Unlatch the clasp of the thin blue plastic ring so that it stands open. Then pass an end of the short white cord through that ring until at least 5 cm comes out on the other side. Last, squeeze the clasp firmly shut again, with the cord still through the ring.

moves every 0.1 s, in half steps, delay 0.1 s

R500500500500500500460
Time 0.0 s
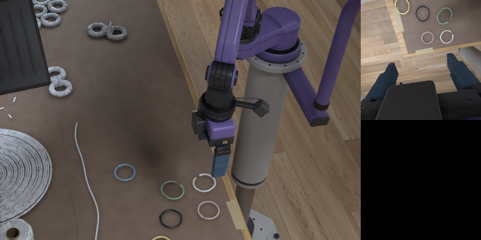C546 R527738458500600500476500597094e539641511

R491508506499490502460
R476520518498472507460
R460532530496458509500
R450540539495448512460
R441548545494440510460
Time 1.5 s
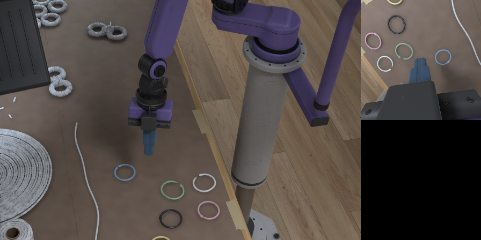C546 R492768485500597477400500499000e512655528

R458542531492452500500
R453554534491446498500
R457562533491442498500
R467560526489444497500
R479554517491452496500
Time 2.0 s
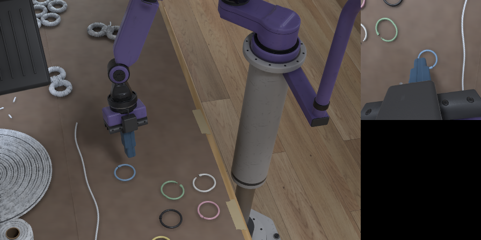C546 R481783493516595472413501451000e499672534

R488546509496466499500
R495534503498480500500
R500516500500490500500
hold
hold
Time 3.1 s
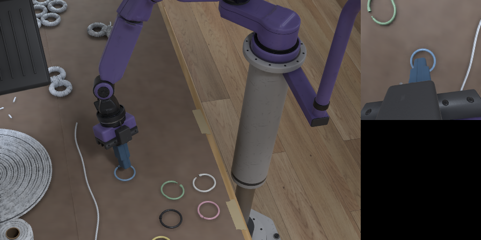C546 R479794493522594474423500436000e493684531

R498516499
R500514500
R500510502
R500504500
hold
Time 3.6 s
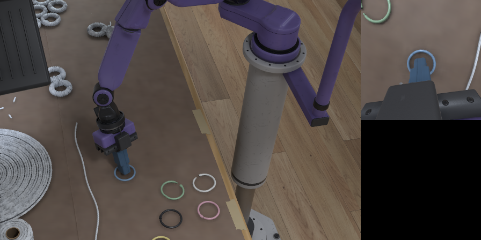C546 R478798493522594474423500436000e492686531

hold
hold
R500500500500500500531
hold
hold
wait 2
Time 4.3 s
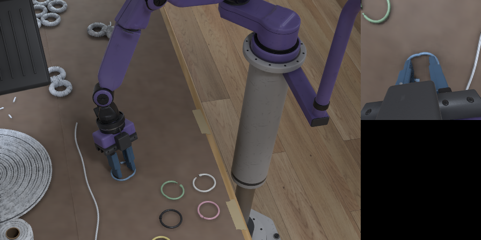C546 R478798493522594474423500436031e492686531

hold
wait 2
R495486505500504500500
R489470513500508500500
R481460523500516500500
R471458532500524500500
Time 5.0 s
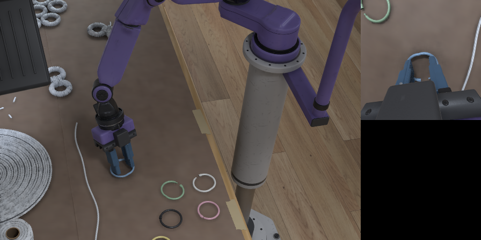C546 R477793495521594473420500440031e492681534

R453466551500528500500
R438478566500532500500
R432490574500534500500
R430496577500536500500
R430502577500536500500e469504551
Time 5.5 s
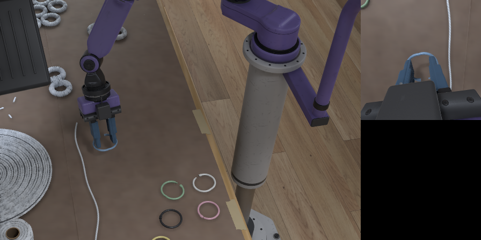C546 R461787511512594468406500466031e488677549

R432508574500534500500
R443514561500532500500
R454520548502528500500
R466522537502522501500
R476520526500518502500
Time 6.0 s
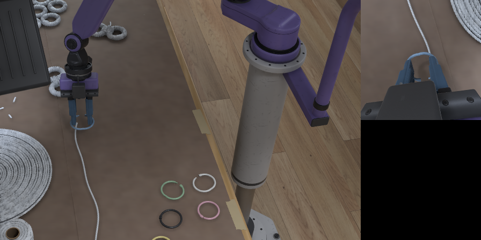C546 R446790528502594466400501495031e481682559

R487510513
hold
R500500500
hold
R500502500
R498510499
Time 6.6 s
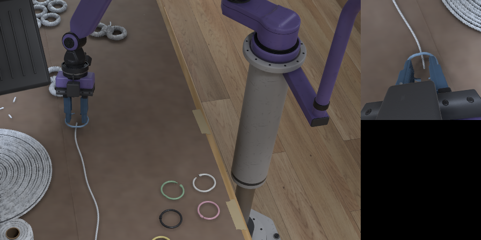C546 R443792531500594466400500501031e481683561

R496516499
R498518499500498500500
R498516499
R498512499
R500508500
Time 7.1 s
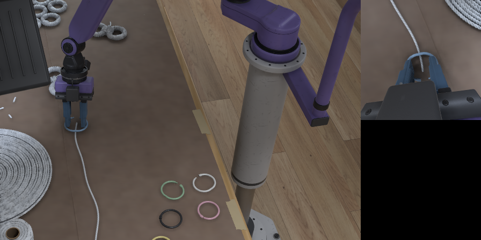C546 R443797531500594466400500500031e479687560

R500506500
R500502500
hold
hold
R500500500500500500490
R500500500500500500490
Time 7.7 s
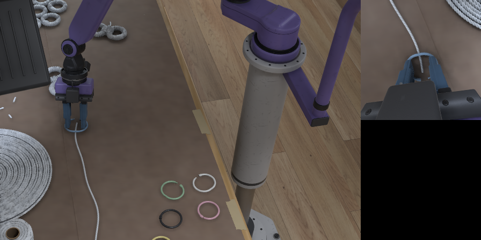C546 R443797531500594466400500500031e479687560

R500500500500500500490
R500500500500500500497
hold
R500504500
R500506500
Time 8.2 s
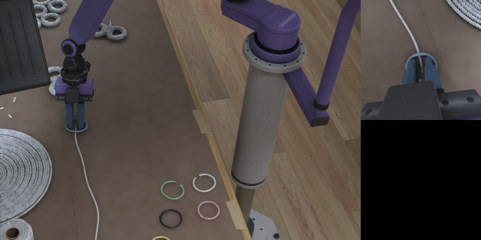C546 R443798531500594466400500500018e479688560

hold
hold
R500500500500500500482
hold
hold
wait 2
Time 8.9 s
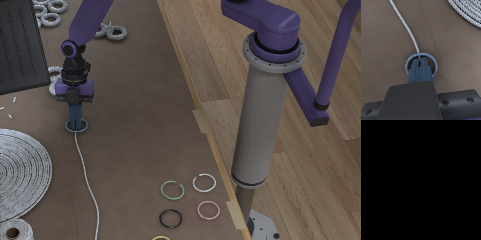C546 R443798531500594466400500500003e479688560

hold
R500494502518500500500
R501488506537500499500
R501484506543500500500
R500480508543500500500
R501474512545500499500
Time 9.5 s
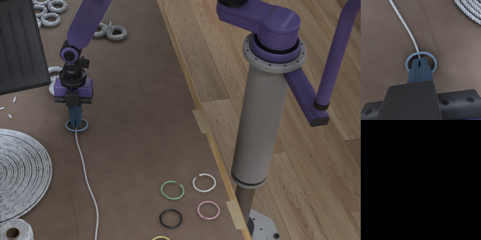C546 R443795532500600490400500500003e478681548

R499470515546500501500
R501462522546500501500
R504450534543500500500
R509446545533500500500
R516454550
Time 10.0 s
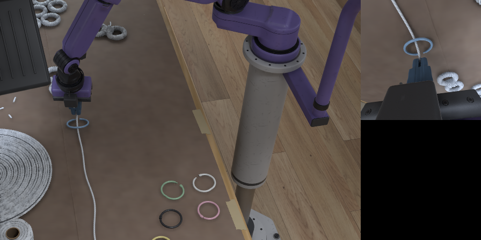C546 R444784538500595531400500500003e482675539

R522480550498502500500
R527514545484500500500
R526540539473500500500
R520556530469500499500
R513560520469500499500
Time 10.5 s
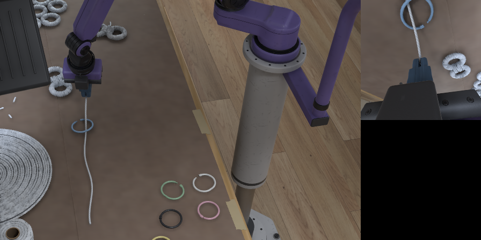C546 R450786551500598521400500500003e482672551

R505554511473500500500
R501542506480500501500
R500530502485500499500
R500518500492500500500
hold
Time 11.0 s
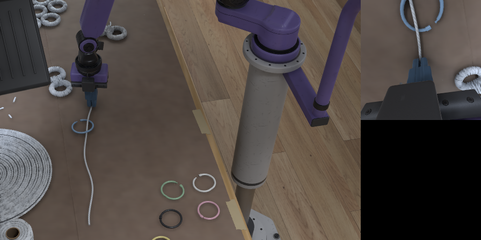C546 R451798553500600501400500500003e477679558

hold
R500500500
hold
R500500500500500500540
R500498500500500500540
R500494500500500500540
R500494500500500500540
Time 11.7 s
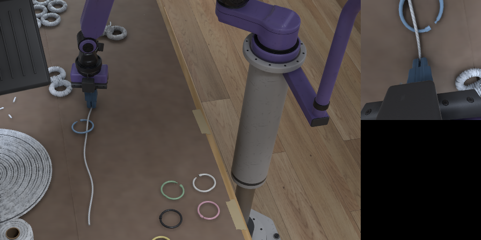C546 R451798553500600500400500500014e478678558

R500490498500498500540
R499480496500498500534
R497472486500492500500
R496470474500482500500
R494476458500474500500
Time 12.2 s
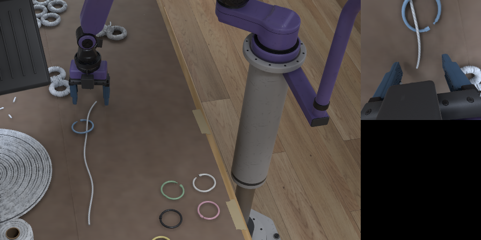C546 R451793551500600500400500495076e480674557

R490486441500470500500
R488496433500466500500
R488504441500466500500
R491510453500470500500
R493514465500474500500
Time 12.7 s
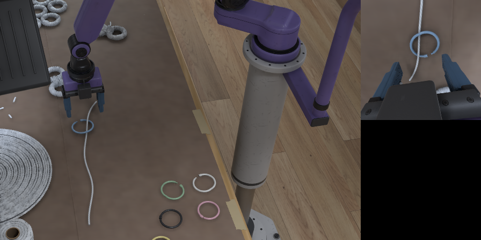C546 R448791536500600500406500466076e480676546

R495512479500482500500
R498506492
hold
hold
R500512500500502500500
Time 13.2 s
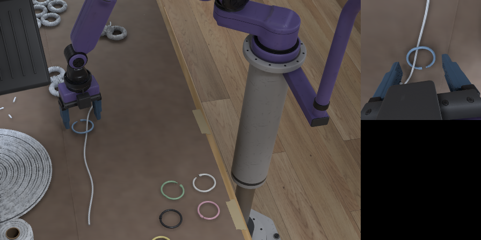C546 R447793532500600500410500456076e480678544

R500522500500504500500
R500524500500506500500
R500520500
R500516500500502500500
R500512500
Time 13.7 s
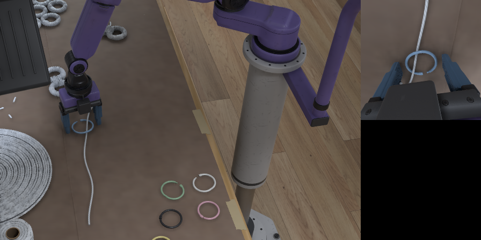C546 R447798532500600500409500459076e478682544

hold
hold
hold
R500500500500500500473
hold
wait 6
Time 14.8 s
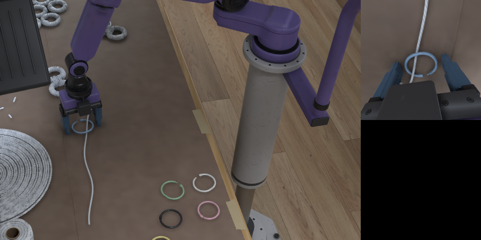C546 R447799532500600500409500459056e478683543

hold
hold
R500500500500500500495
hold
hold
R500500500500500500518
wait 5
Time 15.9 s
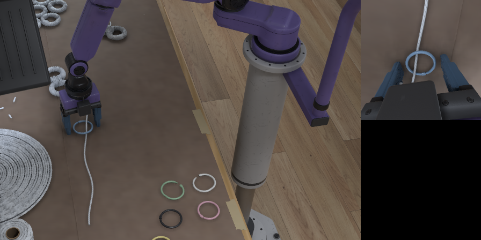C546 R447799532500600500409500459072e478683543

R500492500
R500478500
R500464500
R500452500
R500444500
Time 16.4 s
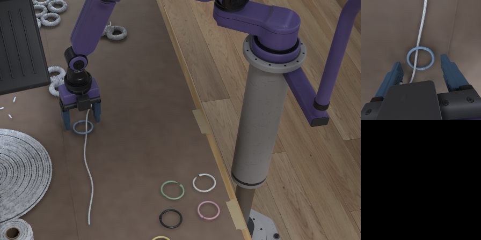C546 R447791532500600500409500459072e480677544

R500436500
R500436500
R500448500
R500466500
hold
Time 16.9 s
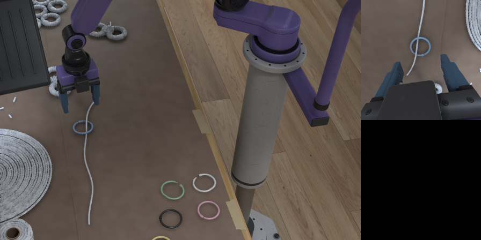C546 R447777532500600500409500459072e486666547

hold
hold
hold
hold
hold
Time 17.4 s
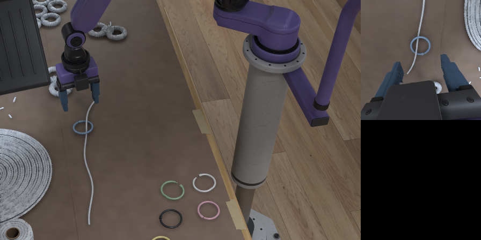C546 R447777532500600500409500459072e486666547

hold
hold
hold
hold
hold
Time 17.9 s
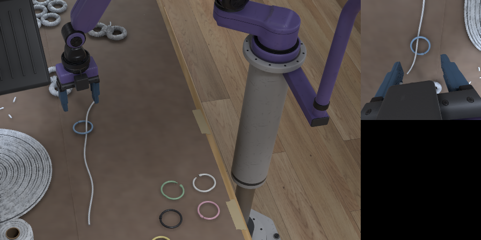C546 R447777532500600500409500459072e486666547

done
